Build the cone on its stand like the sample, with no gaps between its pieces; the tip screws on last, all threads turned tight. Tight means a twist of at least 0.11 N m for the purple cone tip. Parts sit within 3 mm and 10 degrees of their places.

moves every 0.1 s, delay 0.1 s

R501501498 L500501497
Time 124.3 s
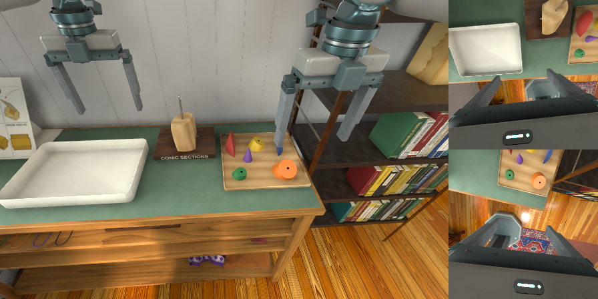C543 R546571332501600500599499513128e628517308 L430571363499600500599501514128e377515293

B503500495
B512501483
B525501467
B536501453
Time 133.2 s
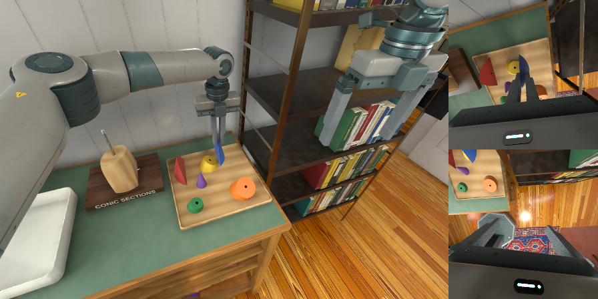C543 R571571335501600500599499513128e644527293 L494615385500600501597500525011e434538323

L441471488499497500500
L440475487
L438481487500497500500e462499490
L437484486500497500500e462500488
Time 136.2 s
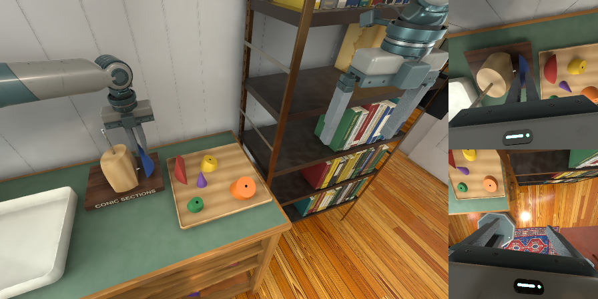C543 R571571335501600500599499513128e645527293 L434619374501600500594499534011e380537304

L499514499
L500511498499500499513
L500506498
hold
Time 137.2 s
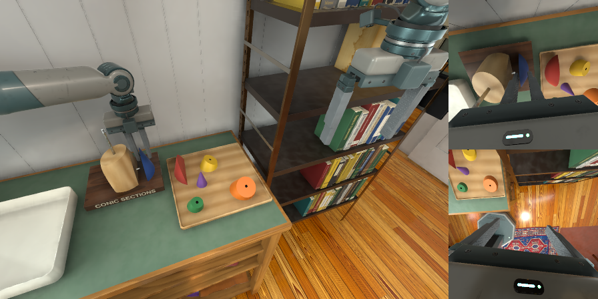C543 R571571335501600500599499513128e645527293 L434623374502600498594499534024e380540304

L500464497
L500466498
L501474499
L503484500
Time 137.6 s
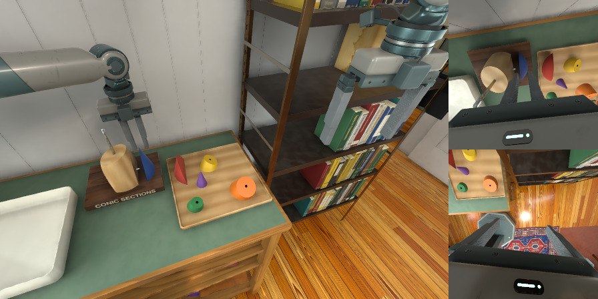C543 R571571335501600500599499513128e645527294 L434612374502600499594499534024e380535303

L506489501
L509493501
L512496502
L513499503
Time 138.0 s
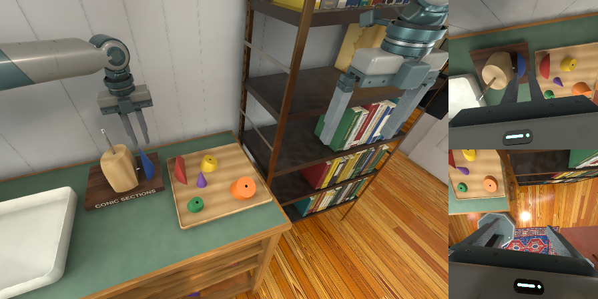C543 R571571335501600500599499513128e645527293 L437608375502600498594499534024e382532304

L514501503
L514504504
L514509504e527512519
L513523503
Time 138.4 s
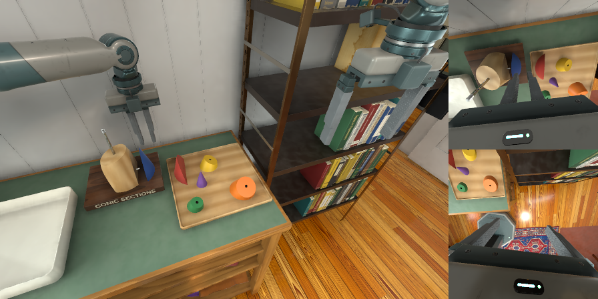C543 R571571335501600500599499513128e645527293 L441608377502600498594499534024e385532306

L511537502
L508550501
L504555501
L502550500e519538516
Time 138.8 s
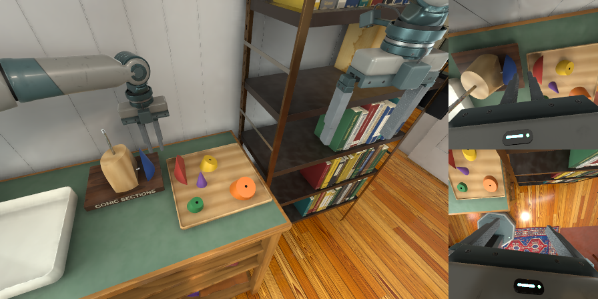C543 R571571335501600500599499513128e645527293 L445621378502600498594499534024e389537309

L501540499e518530513
L498527498e515523510
L494518496e510520507
L489510494e506517505
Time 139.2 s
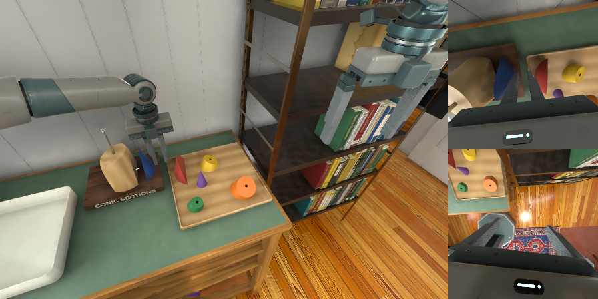C543 R571570335501600500599499513128e645526293 L445633378502600498594499534024e390544311

L485505493e502516503
L483502492
L483501492
L484501493
